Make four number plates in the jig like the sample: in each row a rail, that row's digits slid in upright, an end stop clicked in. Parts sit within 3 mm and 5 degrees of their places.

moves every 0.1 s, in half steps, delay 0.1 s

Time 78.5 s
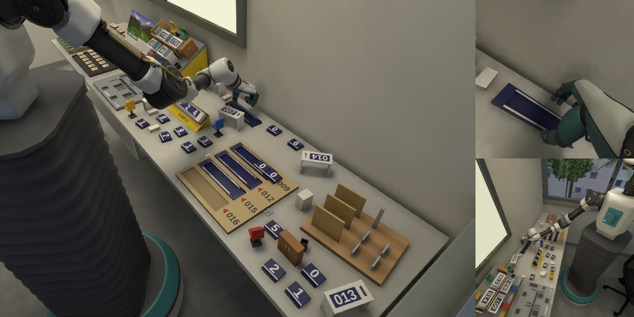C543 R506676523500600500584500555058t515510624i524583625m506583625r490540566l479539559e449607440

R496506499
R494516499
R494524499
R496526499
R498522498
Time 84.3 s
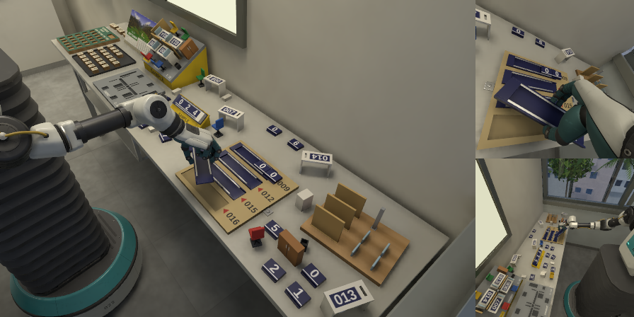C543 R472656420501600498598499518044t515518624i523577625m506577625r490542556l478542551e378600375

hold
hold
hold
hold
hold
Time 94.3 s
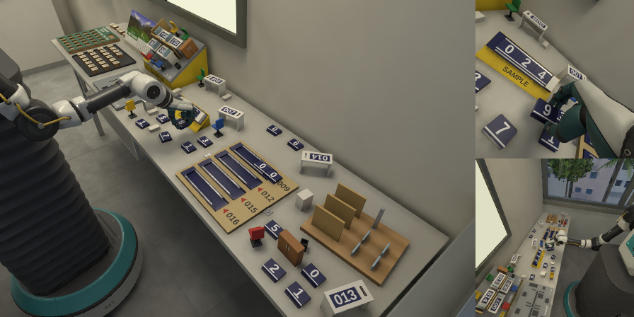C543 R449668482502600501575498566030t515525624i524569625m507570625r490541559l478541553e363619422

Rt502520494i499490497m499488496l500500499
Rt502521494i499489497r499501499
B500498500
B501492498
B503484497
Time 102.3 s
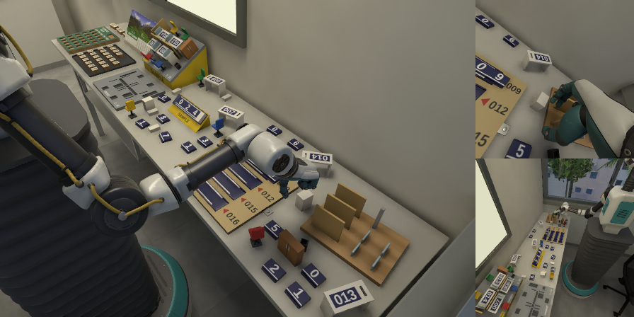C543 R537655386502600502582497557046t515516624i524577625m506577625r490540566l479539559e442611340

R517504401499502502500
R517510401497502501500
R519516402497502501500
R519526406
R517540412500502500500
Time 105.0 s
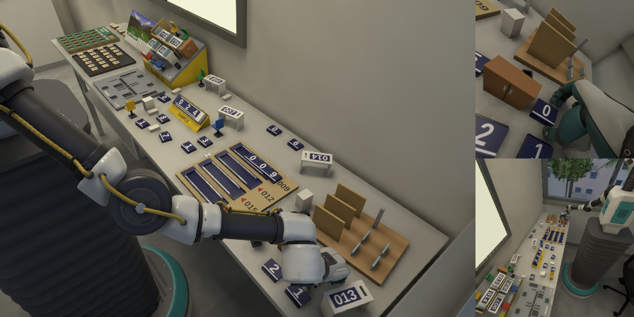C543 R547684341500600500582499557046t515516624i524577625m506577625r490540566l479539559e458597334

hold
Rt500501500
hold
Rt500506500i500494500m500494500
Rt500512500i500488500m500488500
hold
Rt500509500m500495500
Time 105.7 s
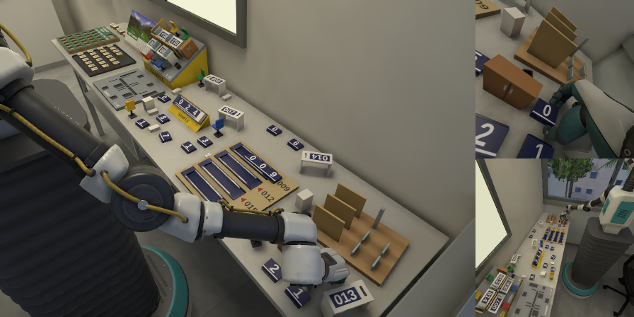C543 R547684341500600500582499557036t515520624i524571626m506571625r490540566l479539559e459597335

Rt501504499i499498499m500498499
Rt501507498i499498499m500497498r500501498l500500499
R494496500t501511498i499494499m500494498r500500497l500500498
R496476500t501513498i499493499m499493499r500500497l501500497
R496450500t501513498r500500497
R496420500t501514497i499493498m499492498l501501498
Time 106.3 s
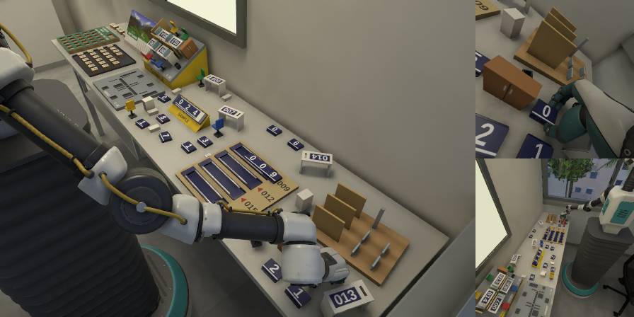C543 R547683341500600500582500557030t515522624i524567626m507568626r490540563l479539557e457598333

R495400502
R493390506t501516497i499492498m500492497r500501498l500501498
R492394514t502517496i499491498m500491497r500501498
R483420543t502519495m500490496r500501498l500501498
R470454574500498500500
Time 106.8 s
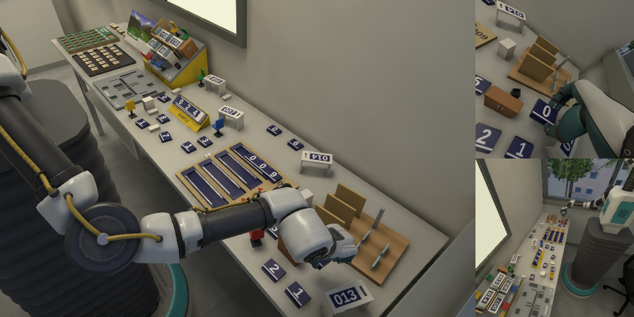C543 R546658342501600500582499557030t514522625i524567626m506567626r490541560l479540554e449594314

R461478594t502521495i499490497m500489496r500501498
R460490602503498499500
R460496602503498499500t502523494i499489497m499488495r500501498l500500499
R459498604
R460500602501498498500t503524493i498488496m499487494l500501499
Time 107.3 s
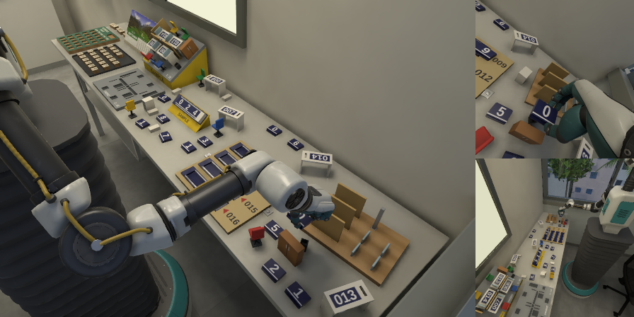C543 R537652365501600501581498558029t514523624i524566626m507568626r490542558l478541553e443602319

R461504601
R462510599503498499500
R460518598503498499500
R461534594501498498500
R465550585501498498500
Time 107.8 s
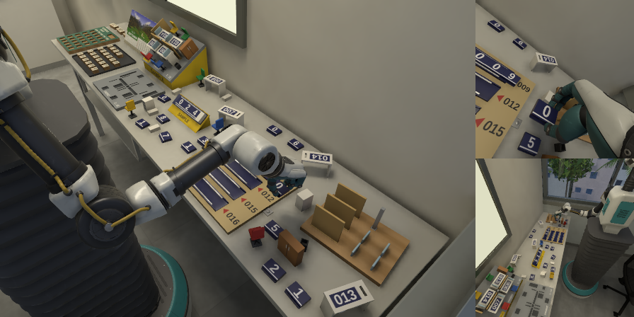C543 R527655392503600502581497559029t514523624i524566625m506567626r490543557l478542552e435614340

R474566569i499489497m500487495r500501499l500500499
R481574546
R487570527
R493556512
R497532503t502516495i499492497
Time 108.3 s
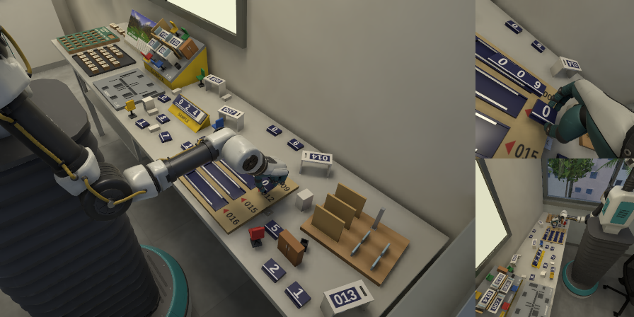C543 R521673408503600502580496560015t515532622i523561624m506561624r490543556l478542551e429619358

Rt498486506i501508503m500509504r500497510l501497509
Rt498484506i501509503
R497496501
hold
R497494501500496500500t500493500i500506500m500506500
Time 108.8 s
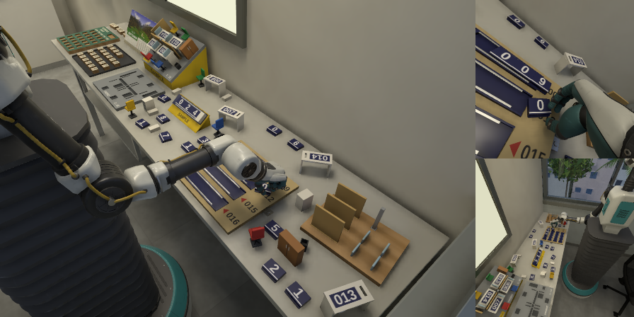C543 R521677408503600503580496560019t515531624i524564625m506564625r490540566l479539559e428619359

R499486502499484502500t500489500i500511500m500511500
R498478504497470501500t500490500
R499476508497464501500
R498482514497464501500
R499488519497464501500
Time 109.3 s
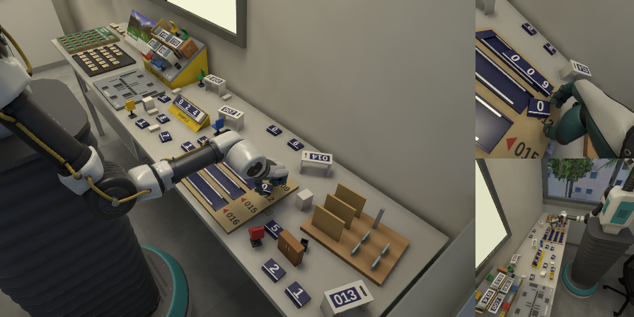C543 R520674409502600502568497573041t515519624i524575626m506575625r490540566l479539560e432617357

R497492523497462501500
R496498520499462502500
R498500516499468502500
R498500510499482502500
hold
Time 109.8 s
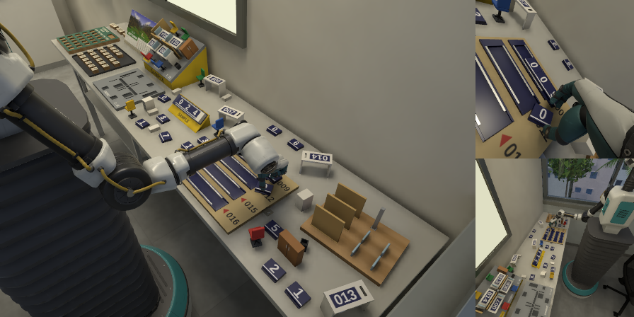C543 R520673414501600500540499592042t515518624i524575626m506576625r490540566l479539560e440614360

hold
R496496498500500500500
hold
R498500499
R498510499
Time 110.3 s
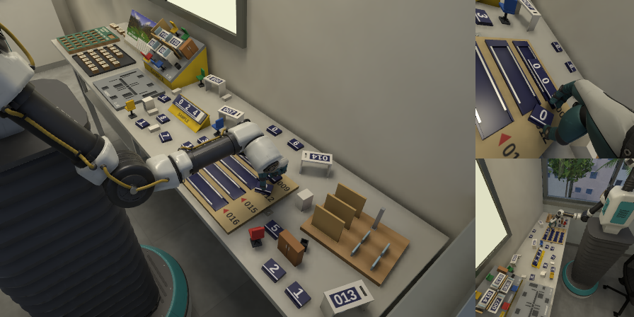C543 R520673414500600500537500593042t515518624i524575626m506576625r490540566l479539560e441613361

R497518501498502499500
R497524501
R497526501
R499520502
R497512501
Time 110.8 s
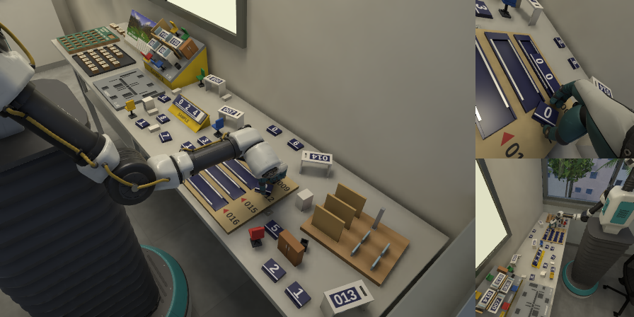C543 R520679414500600499538501592042t515518624i524575626m506576625r490540566l479539560e441613363

R497504501
hold
hold
Rt500501500i500498500m500501501
Rt500507500i500492500m500497501
Ri500497500m500498500r500500499l500500499
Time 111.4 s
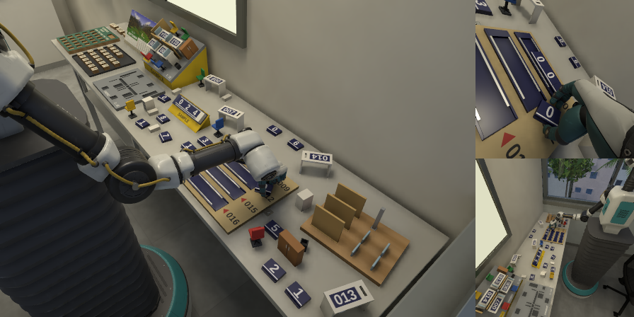C543 R520681414501600500538500592041t515519624i524575626m506573625r490540566l479539560e442613363

Rt501515497i499494498m500494498r500500497l500500497
Rt501510498i499496499m500496499l501500497
R496494498500508500500t501507499r500500497
R496486498501524498500t500507499m500496500r500501498l500501498
R496478498501534498500t500509498i500495499m500494498r500501498
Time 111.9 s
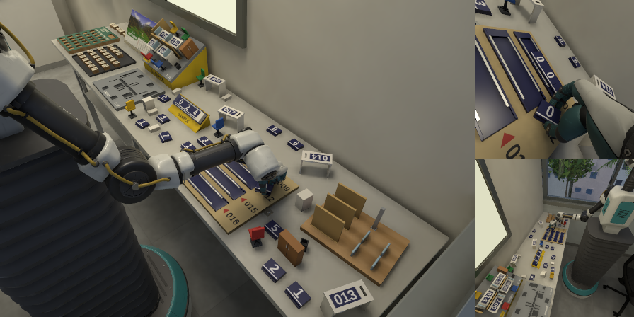C543 R520681414500600500540500592031t515525624i523570625m506571625r490540563l479539557e441613363

R497476497503536499500t501511498i500494499m500493498r500501498l500501498
R496480490503534499500
R493488484502534496500t501513497i499494499m499492498r499500498
R494494482502536496500t501515496i499493498m499491497l500500499
R494498482501536498500t501516496i499492498
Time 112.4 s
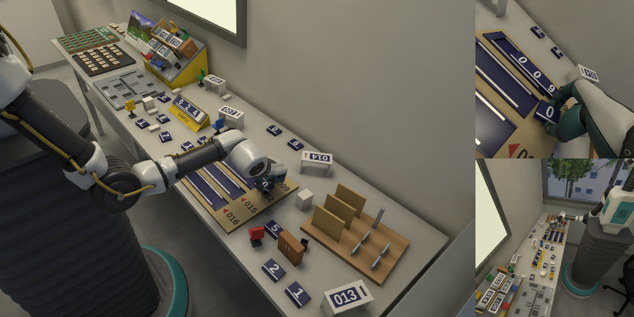C543 R520677412502600501567498574030t515525624i524569625m506570625r490541560l479540554e432617361

R496498490501526498500t502517496m500490497r500501499l500501499
R497500497t502518495i499491498r500501499
R498498499t502519495m500489496r500501498l500501499
Rt502520494i499490498
Rt502522494m499488496l500500499
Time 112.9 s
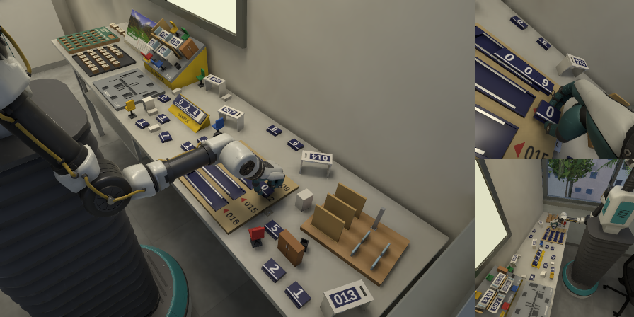C543 R519677409503600502579496561030t515525624i523569625m506570625r490542558l478541553e427619360

hold
hold
R498500499500502500500i499489497m500487495r500501499l501500499
hold
hold
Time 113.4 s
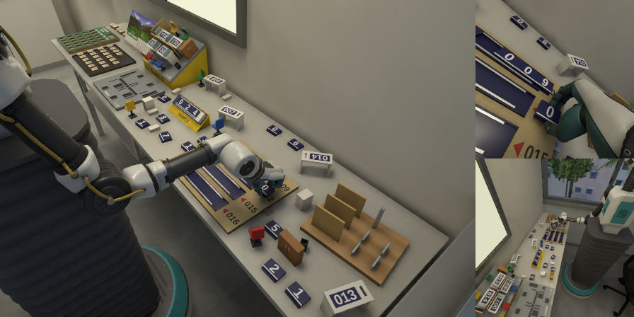C543 R519677409503600502580496560029t515526624i523569625m506570626r490542557l478541552e427619360

hold
R499504502499502502500
R498512504
R498512506
R495508507
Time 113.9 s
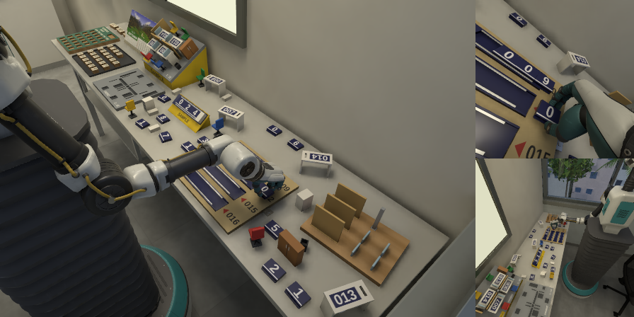C543 R519679409502600501580497559029t515525624i524569625m506570625r490543556l478541551e428619361

R486502518
R478500528
R477498525
R484496517
R492498510
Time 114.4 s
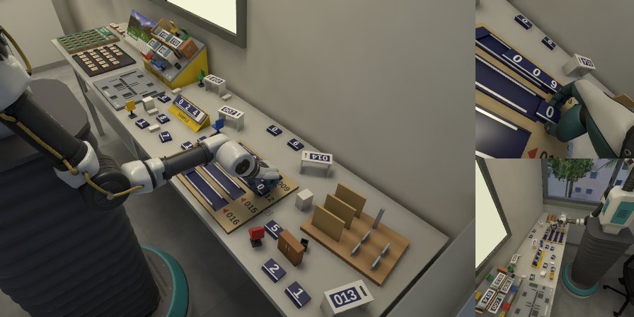C543 R516681414503600501580497559029t515525624i524569625m506570625r490543556l478541551e425619364

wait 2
Rt502517495i499492498m500490496
Rt501506499i500497500m500497499
Rt500499500i500501500m500501500
Rt500497500i500503500m500503500
Rt500495500i500505500m500506500
Rt500492500i500507500m500507500r500499502l500499501
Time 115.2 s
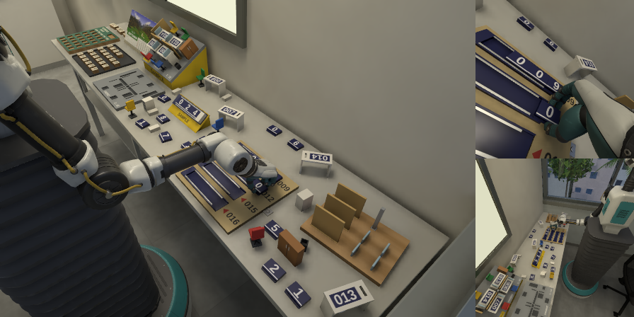C543 R515681415502600501580497559033t515523624i524571625m507572625r490543556l478541551e425619365

Rt500492500i500505500m500504500r500497504l500498505
Rt500493500i500502500m500501500r500498506l500499504
R497494501r500499503l500499503
R497478501r500500502l500500502
R497458501t500501500r500500502
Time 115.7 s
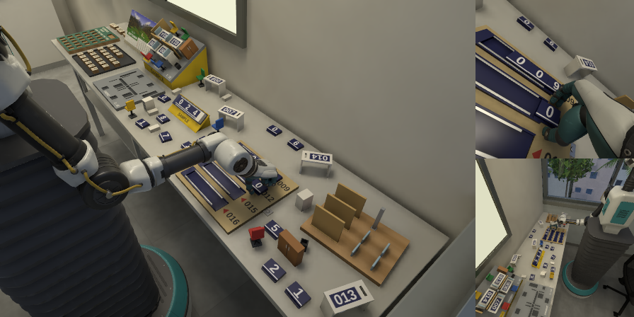C543 R515681415502600501580497559048t515514624i524577626m507577625r490540562l478540556e425619365

R498438499t500502500l501500502
R498426499t500503500r500500502
R499424502r500500502l501500502
R499428502r500500502
R497440501
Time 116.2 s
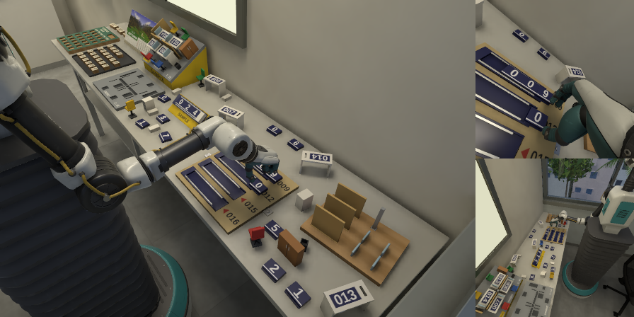C543 R515665415503600501580497559046t515516624i524577626m507577625r490540565l479539558e424620363

R497452501
R497472501
hold
hold
hold
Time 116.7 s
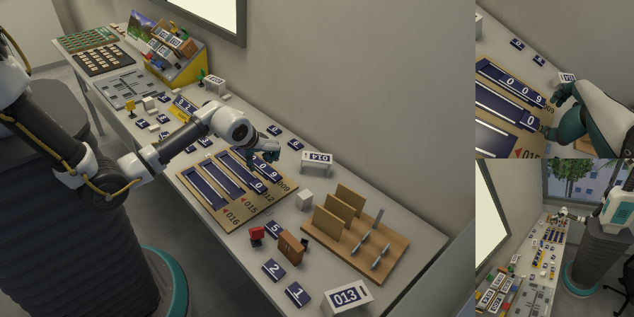C543 R515656415503600501580497559046t515517624i524577626m507577625r490540566l479539559e425619363

B500502502
B501509508
B502519516
R495496507498502499500 B503530525
B504539532
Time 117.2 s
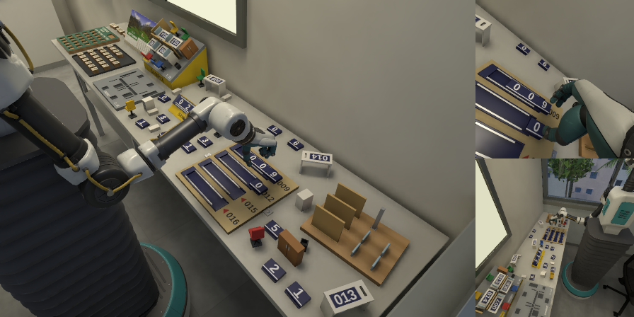C543 R512656423502600502578497562046t515517624i524577626m507577625r490540566l479539559e423619368

B504547539
B504554545
B504559550
B505564554
B505567557
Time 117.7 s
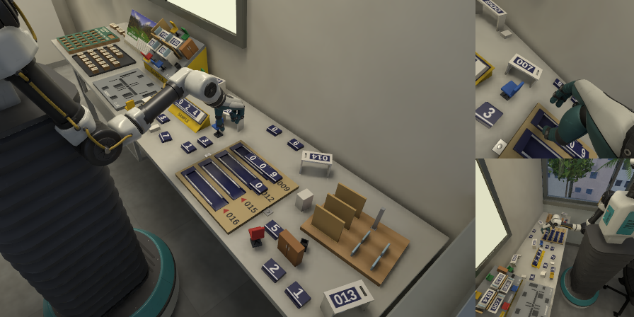C543 R488656470502600501568497573046t515517624i524577626m507577625r490540566l479539559e411619398

B504567557
B504567557
B504566556
B504563553
B504558548
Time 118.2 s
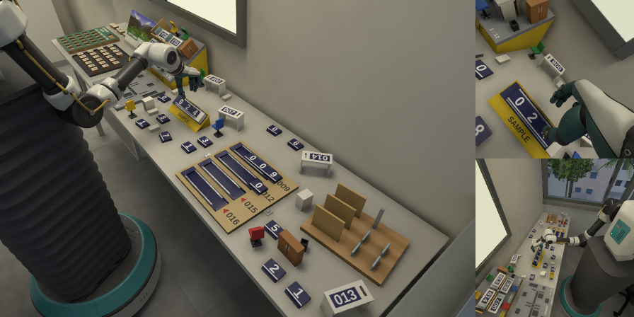C543 R447656522502600502551498586046t515517624i524577626m507577625r490540566l479539559e387619435

B504551543
B504543537
B503534529
B502525522
B501515513
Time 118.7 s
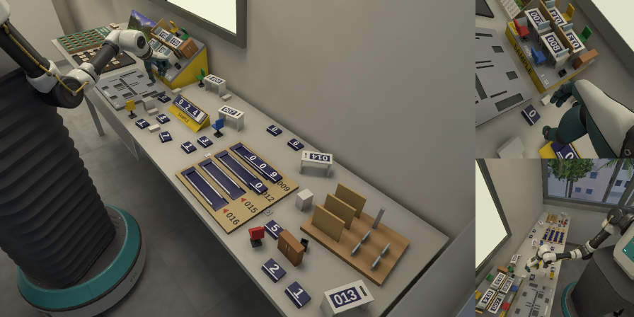C543 R414656551502600502538498592046t515517624i524577626m507577625r490540566l479539559e366619459

hold
hold
hold
R500498500
hold
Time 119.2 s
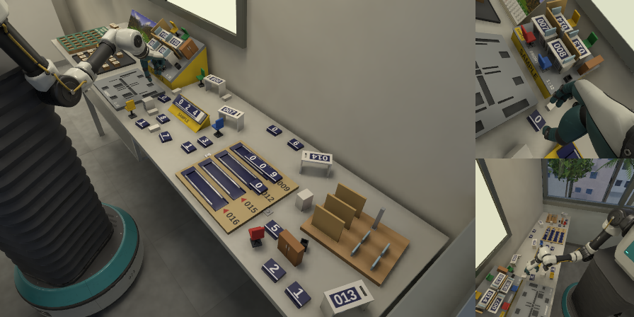C543 R411656553502600502537497593046t515517624i524577626m507577625r490540566l479539559e362619462

hold
hold
hold
hold
R509498499500514500500
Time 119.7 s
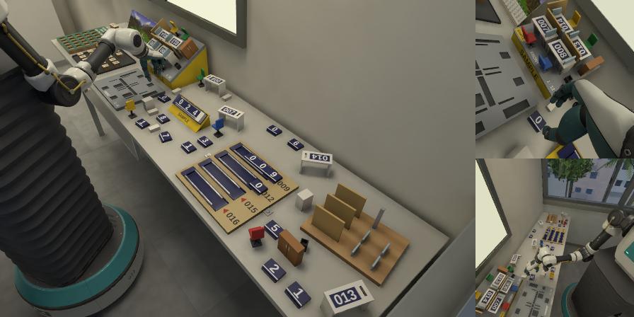C543 R411656553502600502537497593046t515517624i524577626m507577625r490540566l479539559e362619462

R517496500498528501500
R520496501498532501500
R523502501498532501500
R522526499498532501500
R519546499498530501500
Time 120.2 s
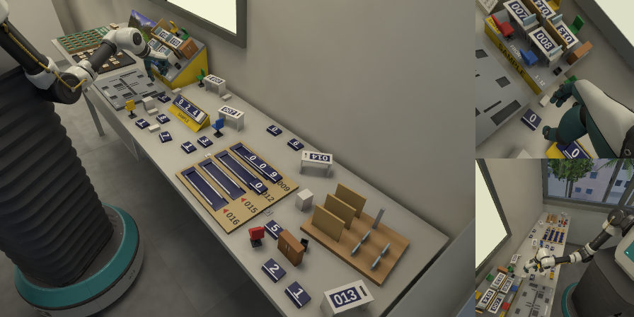C543 R416657553501600501558499581046t515517624i524577626m507577625r490540566l479539559e362619465

R514564500500522500500
R507572500500512500500
R502566499500506500500
R499548498
R497524500
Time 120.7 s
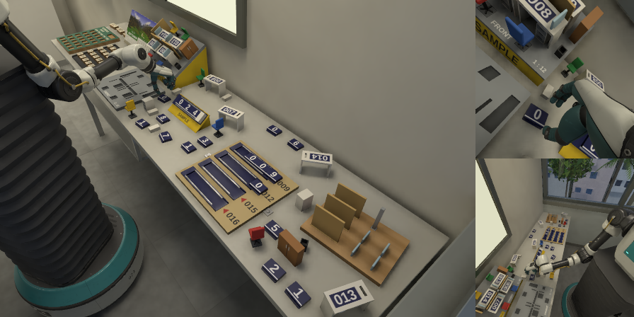C543 R419674553500600500570500572046t515517624i524577626m507577625r490540566l479539559e361618467

R497506500
hold
hold
R497506500
R497518500
R497524500
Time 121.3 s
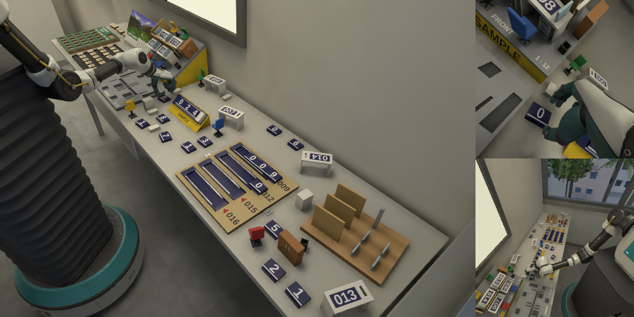C543 R419677553500600500570500572046t515517624i524577626m507577625r490540566l479539559e361618468

R498526501
R498520501
R497514500
hold
hold
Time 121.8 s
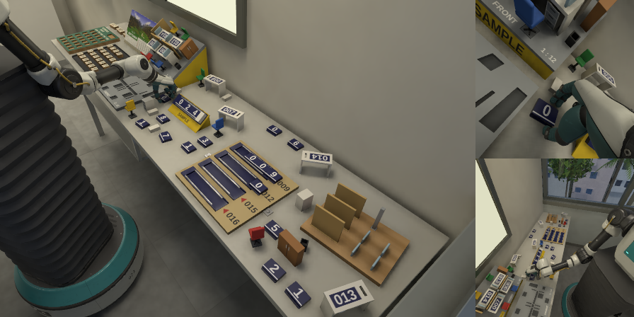C543 R419684554500600500570500572046t515517624i524577626m507577625r490540566l479539559e361617469

hold
Rt500512500i500488500m500488500
hold
Rt500503499i500497499m500498499
Rt501506499i499499499m499499499r500500499l500500499
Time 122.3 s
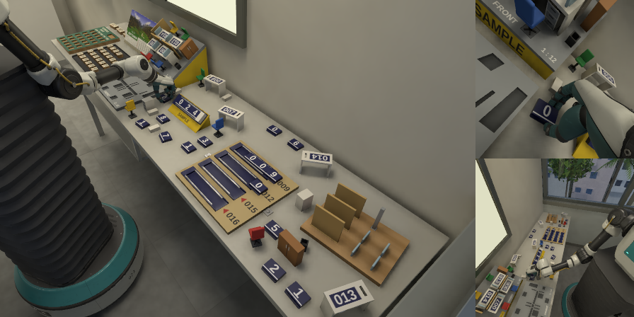C543 R419684554500600500569500572032t515522625i524569626m507569626r490540566l479539559e361617469

R499490498t501511498i499496499m499497499r500500497l500500498
R500468497t501511498i499494499m500495499l500500497
R506444488t501511498i499493499m500494499r500500497
R513428476500498500500t501512498m500493498r500500497l500501498
R521426461500496500500t501513497i499492498l500501498
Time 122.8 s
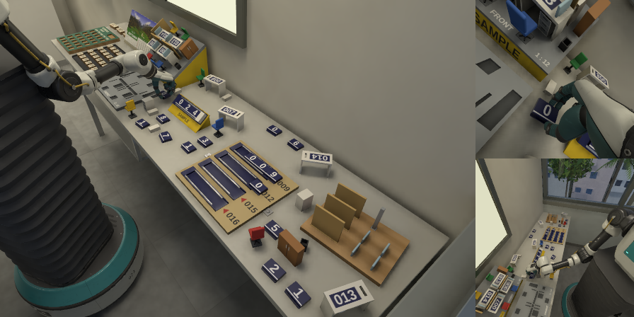C543 R420676552500600500569500572030t515524624i523569626m506570625r490540562l478540556e361618467

R531434447t501515496i500492498m500492497r500501498
R540446435500496500500
R544458427500494500500t502517496i499491498m500490497r500501498l501500498
R544468427t502518496i499490498
R541476430500496500500t502519495m499489496r500501498
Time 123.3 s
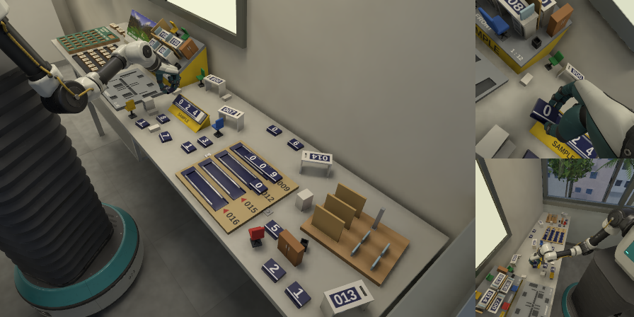C543 R430662536500600500566500575030t514525624i524568625m507570626r490541559l479541554e371619451

R535488441500496500500t503521494l500501499
R526502457t503522494i498489497m499488496
R516506474t503523493m499488495r499501499l500501499
hold
R499498498
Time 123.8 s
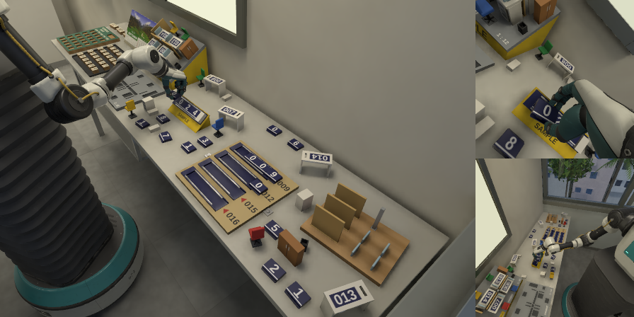C543 R438662523500600501565500576029t515525624i524568626m506570625r490543557l478542552e382615435

hold
hold
B499498497
Ri499488496m500487495r500500499l500500499 B496494489
R500498500502498499500 B492487477
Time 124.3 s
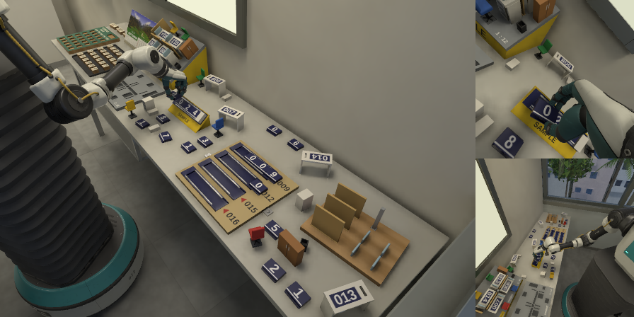C543 R438662522500600500566500576029t515525624i523568626m506570625r490543557l478542552e382615434

B489480465
R501498492500500500500 B485474456
B482470449
B480467443
B479466440
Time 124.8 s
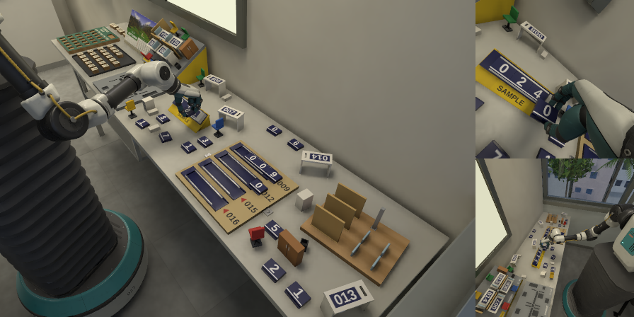C543 R456662489500600500576499565029t515525624i524568625m506569625r490543556l478542551e386615413

R494494503 B480467442
B481469444
B483473450
B486477459
B489482469
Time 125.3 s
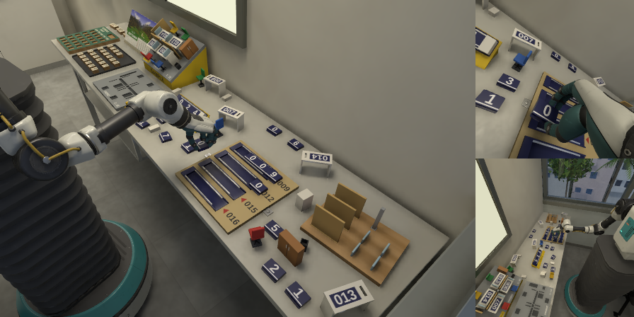C543 R470662441501600501588499548029t515525624i524568625m506569625r490543556l478542551e387615381

B493489481
hold
hold
hold
hold
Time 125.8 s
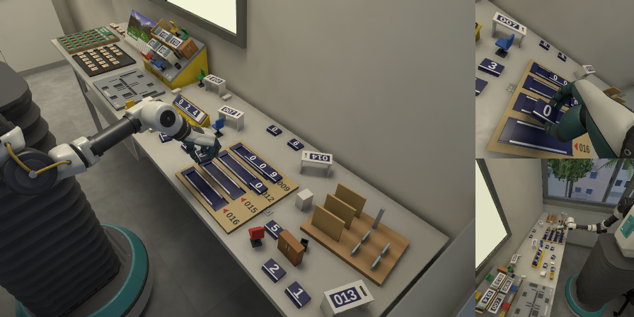C543 R472662430501600500590499544029t515525624i524568625m506569625r490543556l478542551e385615371

hold
hold
hold
hold
hold
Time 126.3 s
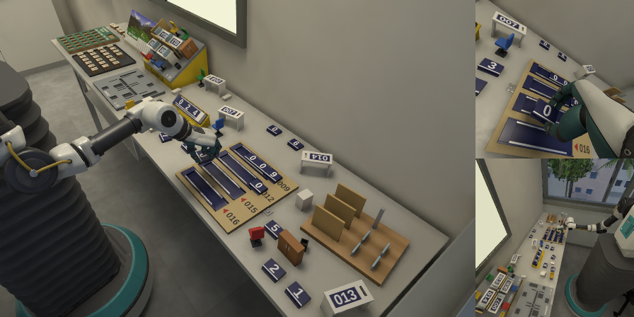C543 R472662429501600500590499544029t515525624i524568625m506569625r490543556l478542551e386615371

hold
R501496498
R511496478500498500500
R520498456500494500500
R531498433501490498500
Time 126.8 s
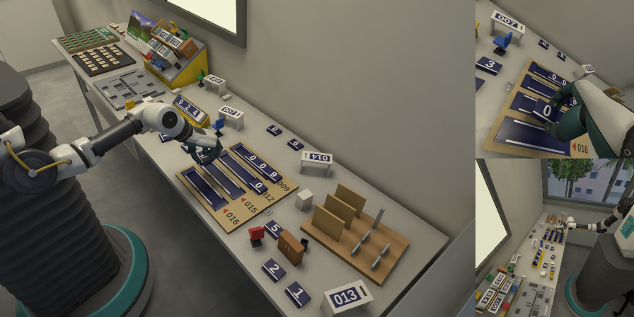C543 R474662427501600500589499545029t515525624i524568625m506569625r490543556l478542551e387614369

R541496417501488498500
R545496410501488498500
R545498410501488498500
R543506409501488498500
R541518413501490498500
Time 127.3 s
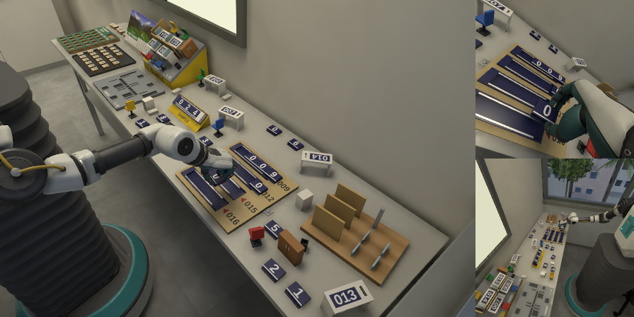C543 R485662404502600501584498555029t515525624i524568625m506569625r490543556l478542551e396599350

R537538424501492498500
R529552440501492498500
R517556464
R507548485
R499528497
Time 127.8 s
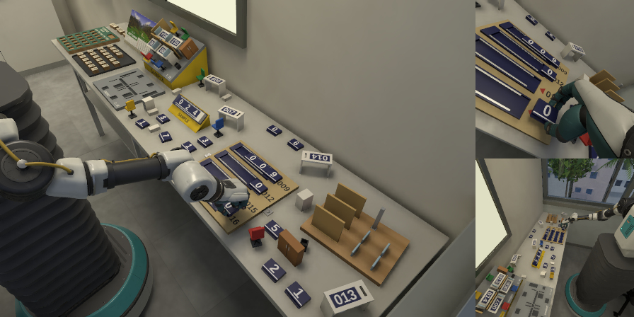C543 R493675388502600503580496560029t515525624i524568625m506569625r490543556l478542551e402596350

hold
hold
hold
hold
R498496503
R498500503
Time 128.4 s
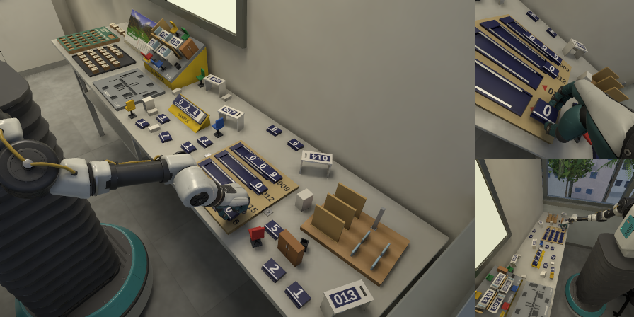C543 R493677387503600503580496560029t515525624i524568625m506569625r490543556l478542551e402598353

R498510503499500497500
R496514502
R495512504
R492504509501500498500
R487500518
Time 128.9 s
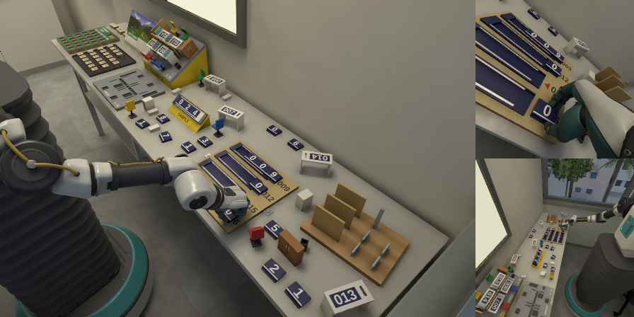C543 R493681388504600502580495560029t515525624i524568625m506569625r490543556l478542551e402599355

R481496524
R480496525
R481498524
R484496518
R488496512t504523493i498489497m500486494
